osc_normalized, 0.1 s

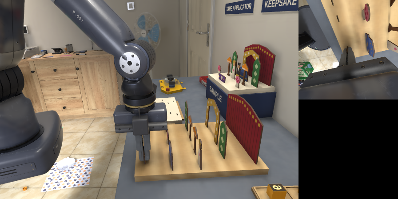R 396 -210 41, -1 -2 -100, 96 -28 0, 2. Base. Camera 312 -594 336, 25 89 -37, 95 -29 -7

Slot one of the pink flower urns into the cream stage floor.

[0.003, 0.013, 0.060, 0.000, 0.000, 0.000, 1.00, 0.000, 0.000, 0.000]
